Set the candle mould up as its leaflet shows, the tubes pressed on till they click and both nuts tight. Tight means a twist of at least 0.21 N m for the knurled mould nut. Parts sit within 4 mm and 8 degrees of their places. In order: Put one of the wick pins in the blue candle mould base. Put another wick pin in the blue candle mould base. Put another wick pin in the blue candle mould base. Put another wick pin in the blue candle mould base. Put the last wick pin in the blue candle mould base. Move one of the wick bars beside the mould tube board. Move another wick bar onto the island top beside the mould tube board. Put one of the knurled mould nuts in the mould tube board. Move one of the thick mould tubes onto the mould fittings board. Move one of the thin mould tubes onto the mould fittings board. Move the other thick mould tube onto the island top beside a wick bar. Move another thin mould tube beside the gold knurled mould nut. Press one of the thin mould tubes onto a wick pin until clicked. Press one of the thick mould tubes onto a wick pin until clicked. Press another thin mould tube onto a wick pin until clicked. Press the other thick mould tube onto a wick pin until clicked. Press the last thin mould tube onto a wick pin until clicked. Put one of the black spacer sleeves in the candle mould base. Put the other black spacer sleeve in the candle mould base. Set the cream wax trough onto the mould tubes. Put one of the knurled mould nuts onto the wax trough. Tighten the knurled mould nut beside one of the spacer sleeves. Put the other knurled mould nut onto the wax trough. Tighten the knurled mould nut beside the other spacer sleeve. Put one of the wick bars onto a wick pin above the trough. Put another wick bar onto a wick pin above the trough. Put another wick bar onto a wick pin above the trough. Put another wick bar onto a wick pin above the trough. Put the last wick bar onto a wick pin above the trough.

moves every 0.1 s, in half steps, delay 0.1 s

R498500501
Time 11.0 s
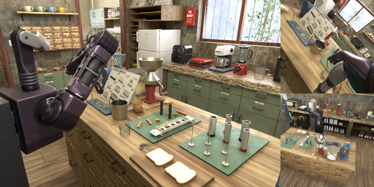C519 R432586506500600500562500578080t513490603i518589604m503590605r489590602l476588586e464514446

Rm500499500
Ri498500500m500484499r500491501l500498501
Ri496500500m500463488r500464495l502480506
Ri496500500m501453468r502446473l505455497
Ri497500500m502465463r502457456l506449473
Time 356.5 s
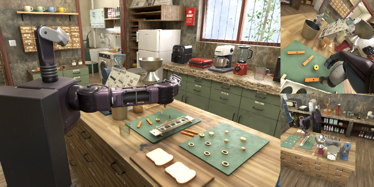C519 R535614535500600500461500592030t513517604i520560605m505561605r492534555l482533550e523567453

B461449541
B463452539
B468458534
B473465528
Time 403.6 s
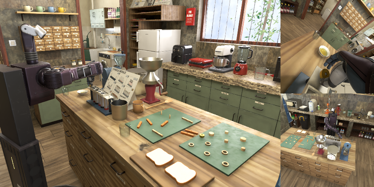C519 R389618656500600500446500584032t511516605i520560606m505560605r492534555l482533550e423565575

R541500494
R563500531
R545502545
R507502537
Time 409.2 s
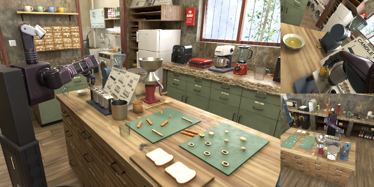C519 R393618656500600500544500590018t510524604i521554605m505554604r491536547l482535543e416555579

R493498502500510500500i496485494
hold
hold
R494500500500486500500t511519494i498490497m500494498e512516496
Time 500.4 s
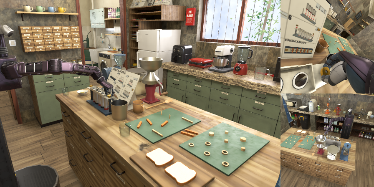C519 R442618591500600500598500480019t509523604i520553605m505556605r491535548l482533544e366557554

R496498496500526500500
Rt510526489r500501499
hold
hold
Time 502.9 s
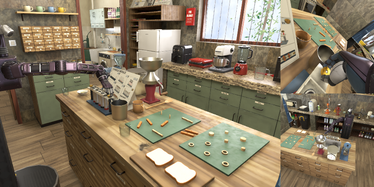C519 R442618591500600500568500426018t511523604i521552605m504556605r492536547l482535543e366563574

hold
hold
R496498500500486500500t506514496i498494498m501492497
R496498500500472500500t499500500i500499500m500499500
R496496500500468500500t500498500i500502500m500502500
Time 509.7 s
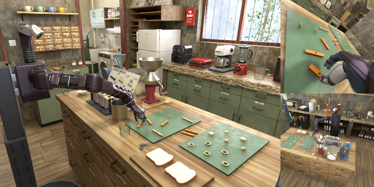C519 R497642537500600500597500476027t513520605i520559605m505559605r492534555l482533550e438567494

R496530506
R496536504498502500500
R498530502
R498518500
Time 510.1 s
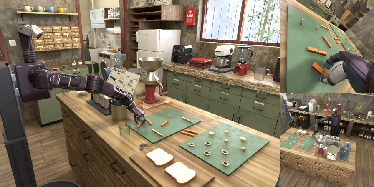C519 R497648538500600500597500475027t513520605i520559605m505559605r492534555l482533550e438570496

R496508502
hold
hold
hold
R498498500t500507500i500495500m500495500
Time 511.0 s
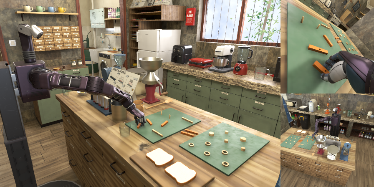C519 R497649538500600499597500475015t513526605i520554605m505554605r492534555l482533550e438571497

Rt500505500i500495500m500495500
Rt500503499i500499499m500498499
Rt500508497i499497499m500497498r500500499l500500498
Rt501512495i499496498m500495497r500500497
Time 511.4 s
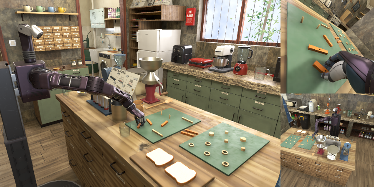C519 R497649538500600499597500475011t513528605i520552605m505552606r492534555l482533550e438571497

Rt501511496l501500498
Ri499494498l501500498
Rm499494498r500500498
Rr500500498l500500498
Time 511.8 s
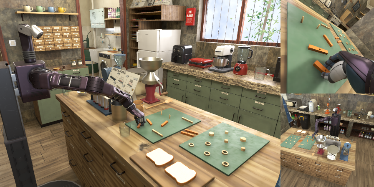C519 R497649538500600499597500475010t513529604i520552605m506552605r492534552l483533548e439571497

hold
Rr500500498l500500498
R498492500
R498466500r500500498l500501498
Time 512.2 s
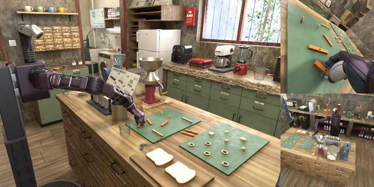C519 R497649538500600499597500475010t513529604i519552605m505551605r492534550l482533545e438571497

R496434500
R494400502
R490378508500496500500r500501499l500501499e491442468
R471378529500480500500e491442472
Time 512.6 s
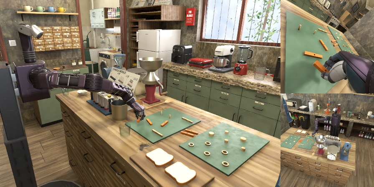C519 R497636538500600500597500475010t513529604i519552605m505551605r492534549l482534544e438566493

R448394554500464500500e491450478
R425424580500448500500e492464486
R413452593500438500500r499501499l500500499e496474498
R409470601500432502500
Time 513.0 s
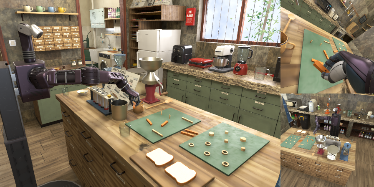C519 R487617549501600500600499500010t513529604i519552605m505551605r492535548l482535543e436556489

R404476605500430502500
R404478607500430502500
R402478607500430500500e507484538
R402478605500428500500e506480546
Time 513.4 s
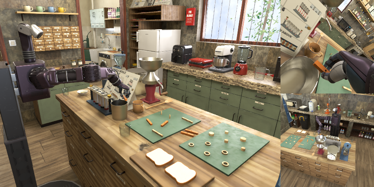C519 R469612569501600499589500545010t513529604i519552605m505551605r491535547l482535543e437553492

R402478605502428502500e506482556
R404478605502430502500e504480560
R404476605502430502500
R402476605500430500500
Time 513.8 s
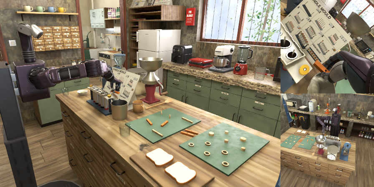C519 R451608589501600500559500580010t513529604i519552605m505551605r491535547l482535542e438549502

R402476607500430500500
R404478605502430500500
R404478605502430502500
R402478605502430502500e483506601
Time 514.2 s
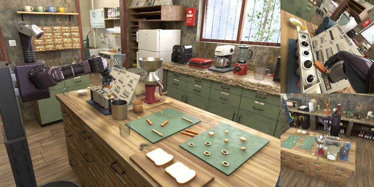C519 R433604609501600500516500599010t513529604i519552605m505551605r491535547l482535542e438547519

R402478605500430500500e476518607
R404476605502432500500e468528613
R405480603502432500500e458540617
R411498595502436500500e446542616
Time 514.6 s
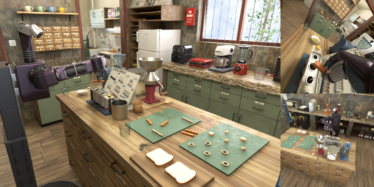C519 R415599629500600500470500596010t513529604i519552605m505551605r491535547l482535542e433551539

R421518583502444500500e441548604
R446538554502462500500e456546571
R473548525502480500500e477538537
R492536504t500510497m500494497r500501500
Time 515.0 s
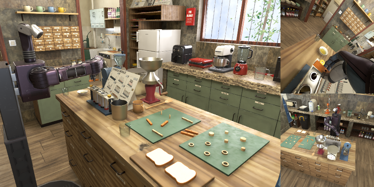C519 R402604644500600500441500581010t513529604i519552605m505551605r491535547l482535542e423559559

R498518500
hold
hold
R498500500
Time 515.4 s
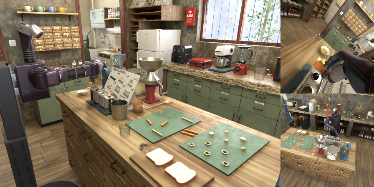C519 R402607644500600501440499580010t513529604i519551605m505551605r491536547l482535542e422562561

hold
hold
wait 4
R498500498
hold
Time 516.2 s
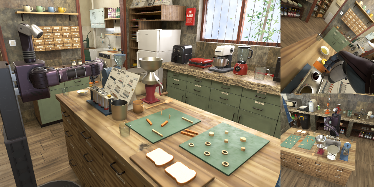C519 R402607644500600501440499580010t513529604i519551605m505551605r491536547l482535542e422562561

hold
hold
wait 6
R496502498498498500500
R498506496
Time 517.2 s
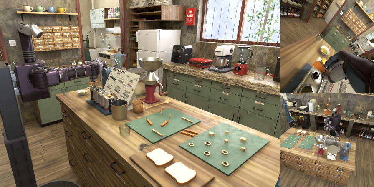C519 R402608644500600501440499580010t513529604i519551605m505551605r491536547l482535542e423562560

R498510496498496498500
R498512496
R496512498
R496510498
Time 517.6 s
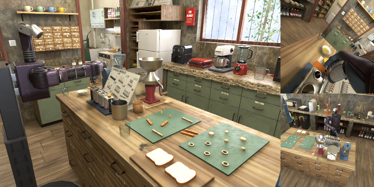C519 R402610643500600499438501579010t513529604i519551605m505551605r491536547l482535542e422563561

R498510500
R498510500
R498512500
R496512500
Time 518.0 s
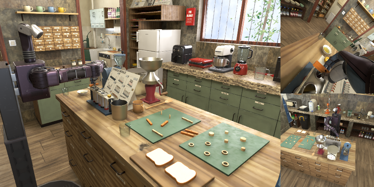C519 R402612643500600499438501579010t513529604i519551605m505551605r491536547l482535542e422565561

R498510500
R498510500
hold
R496502498
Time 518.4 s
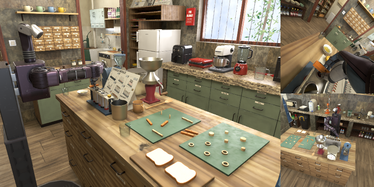C519 R402614643501600499438501579010t513529604i519551605m505551605r491536547l482535542e422566561

hold
hold
R498500500
R498500500500498502500
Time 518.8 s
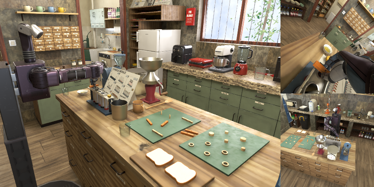C519 R402614643501600500438501579010t513529604i519551605m505551605r491536547l482535542e422566561

R496502500
R496504500
R498506500
R498508500
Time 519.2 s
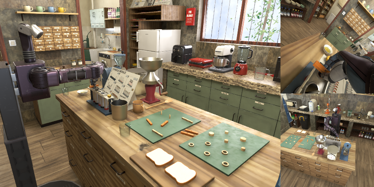C519 R402615643500600499438500578010t513529604i519551605m505551605r491536547l482535542e422567561

R498508498
R496506498
hold
R498502500
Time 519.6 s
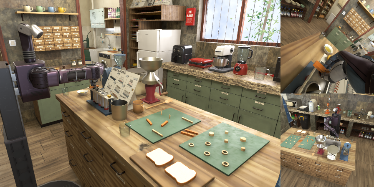C519 R402617643500600499438500578010t513529604i519551605m505551605r491536547l482535542e422568561

R498500500
hold
Rt500508498i500496499m500496499
Rt500503499i500499499m500499499
Rt500499500i500501500m500501500
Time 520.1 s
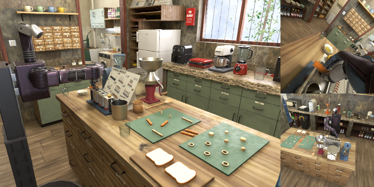C519 R402617643500600499438500578010t513529604i520551605m505551605r491536547l482535542e422568561

Rt500497500i500503500m500503500
Rt500495500i500505500m500505500
Rt500492500i500508500m500507500r500500502l500499501
Ri500505500m500505500r500499503l500498504
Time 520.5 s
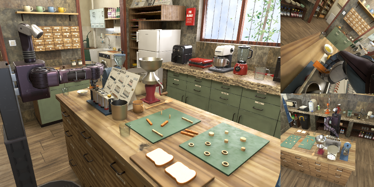C519 R402617643500600499438500578016t513526605i520554605m505554605r491536547l482535542e422568561

Rt500496500r500498506l500499503
Rl501499505
R496498500m500502500r500500503
R496494500r500500502l501500503
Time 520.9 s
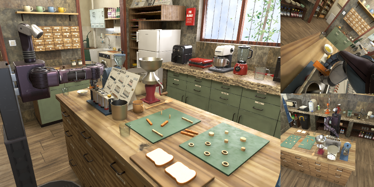C519 R402617643500600499438500578026t513520605i520559605m505558605r491534552l482533546e422568561

R498470500m500502501r500500502
R500442498l500500501
R521426481500512500500m500499500l500500501e521452471
R547428458500524500500m500499500e538444447
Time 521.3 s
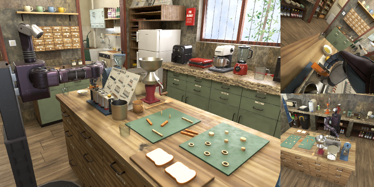C519 R402611643500600500438500578028t512519605i520559605m505560606r492534555l482533549e423565560

R576458432500538500500e553454416
R593494419500546502500
R601516411500550502500
R603520411500550500500
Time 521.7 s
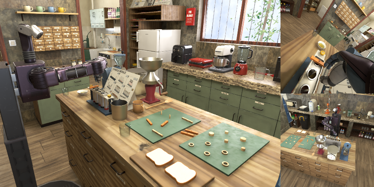C519 R415603632499600500457500590027t512519605i520559605m505559606r492534555l482533550e431557546

R601522413498550500500e531490401
R599522413498550500500e521486405
R599522413498550500500
R601522413498550498500
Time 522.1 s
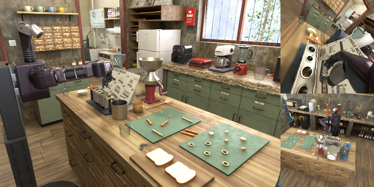C519 R436607614499600500490500599027t512519605i520559605m505559606r492534555l482533550e438555526

R601520413498550498500
R601522413500550498500
R601524413500552500500e500504436
R601522413498552500500e498502446
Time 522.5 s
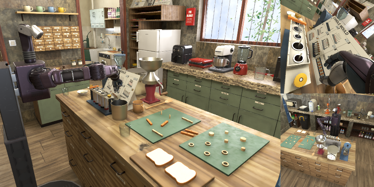C519 R456612597499600500523500597027t512519605i520559605m505559606r492534555l482533550e440556510

R601520413498552498500e496504450
R601522413498550498500e495508458
R601522413500550498500
R601522413500550500500
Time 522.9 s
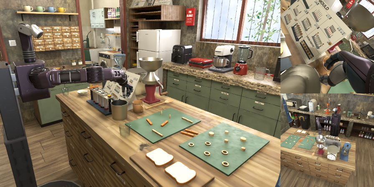C519 R476616580499600500555500583027t512519605i520559605m505559606r492534555l482533550e439557500

R601522413498552498500
R601522413498552498500
R599528415498550498500e502520506
R595540419500548498500e503524518
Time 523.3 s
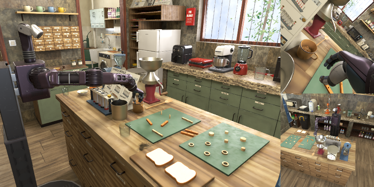C519 R496621563499600500580501560027t512519605i520559605m505559606r492534555l482533550e439561496

R576564434500538498500e507540532
R556586454498528498500e505556540
R529586477498516498500e503556538
R510570492e501546530
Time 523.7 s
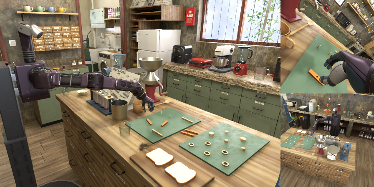C519 R512633549499600500593501536027t512519605i520559605m505559606r492534555l482533550e439568501

R498542500e501526518
R496518502
R496504502
hold
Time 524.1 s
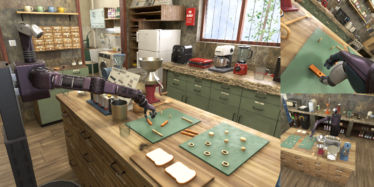C519 R514643548500600500594500534027t512519605i520559605m505559606r492534555l482533550e439574505

hold
hold
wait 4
R496496502
hold
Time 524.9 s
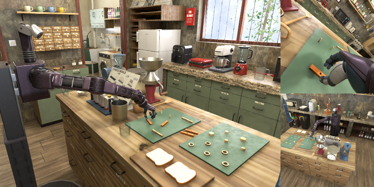C519 R514643548500600500594500534027t512519605i520559605m505559606r492534555l482533550e439574505

hold
hold
R496512500500502500500
R496526500
R496534500500502500500
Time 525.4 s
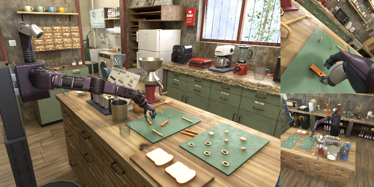C519 R513644548500600500594500533027t512519605i520559605m505559606r492534555l482533550e439574506

R496530502
R496518502
R496506500
hold
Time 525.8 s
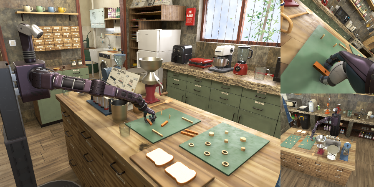C519 R513649548500600500595500532027t512519605i520559605m505559606r492534555l482533550e439578508

hold
Rt500505500i500496501m500494500
hold
Rt500505500i500495500m500494500
Rt500504500i500493500m500494500
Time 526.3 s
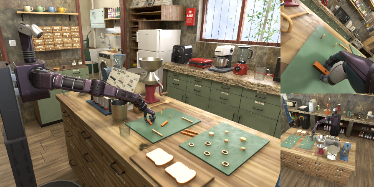C519 R513649548500600500595500532019t513523605i520556606m505554606r492534555l482533550e439578508

Rt500504500i500493500m500494500
Rt500504500i500494500m500494500
Rt500500499i500493499m500499499
Rt500505499i500497499m500497499
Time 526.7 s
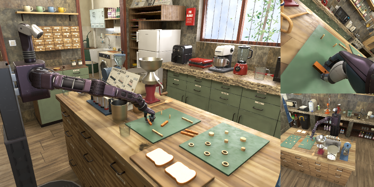C519 R513649548500600500595500532011t513525605i520550606m506549606r492534555l482533550e439578508

Rt501510497i499496498m499496497r500500498l500500499
Rt502514496m499495497l501500498
Ri499495498r500500498
Ri499494498m500494498r500500498l501500498
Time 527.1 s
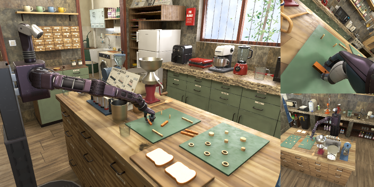C519 R513649548500600500595500532010t513527604i520549606m505549605r492534553l482533549e439578508

Rt501511497r500500498l500500498
Rr500500498l500500498
hold
R496492500r500500498l500500498
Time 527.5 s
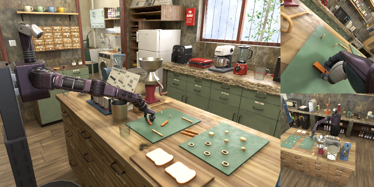C519 R513649548500600500595500532010t513526604i520549605m505549606r492534551l482533546e439578508

R498466500
R496432502
R486400510500494500500r500501498l500501498
R471384521500486500500e499428456
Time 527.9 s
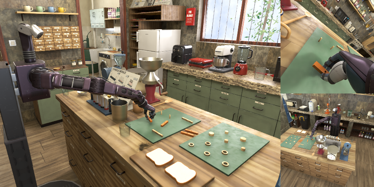C519 R513641548500600500595500533010t513526604i520549605m505549606r492534550l482533545e439575506

R445394542500474500500e495432458
R418418563500460500500e493450462
R399444579500450500500r500501499l500501499e495466474
R393458585500446502500e496478486
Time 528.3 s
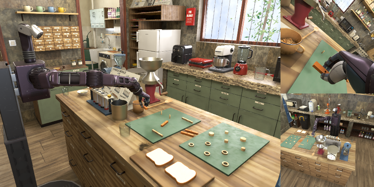C519 R502623557501600500586500551010t513526604i520549605m505549606r492535548l482534543e439562498

R389468588500444502500e498484498
R389470590500442502500e500482510
R387470590500442502500
R387470588500444502500
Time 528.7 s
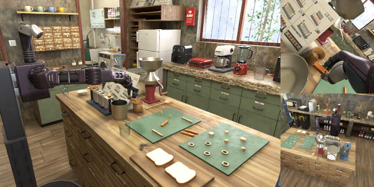C519 R482616574500600500562500578010t513526604i520549605m505549606r492536547l482535542e438558497

R387472588500444500500
R387470590502442500500
R389470590500442502500e502488554
R389470588500444502500e502490566
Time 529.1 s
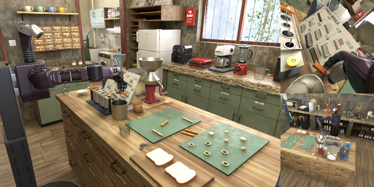C519 R461611591501600500529500596010t513526604i520549605m505549606r492536547l482535542e439556503

R391470588500444500500e500494574
R389470588502444500500e495496576
R389472586500444502500e491500588
R389470586500444502500e485502594
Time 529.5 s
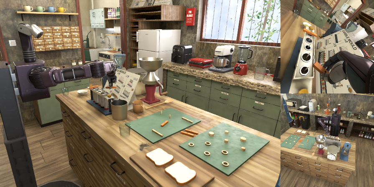C519 R440605608501600500491500600010t513526604i520549605m505549606r492536547l482535542e439554518

R391470586500446500500e479506597
R391474586502446500500e471510601
R395490583502448500500e463514605
R408510573500454500500
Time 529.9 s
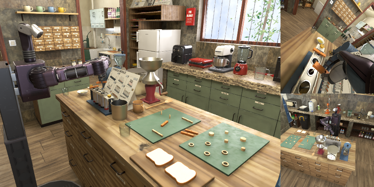C519 R420600625500600500456500590010t513526604i520549605m505549606r492536547l482535542e435555537

R438534548500470500500
R469546523500486500500
R492536506502496500500
R498518500
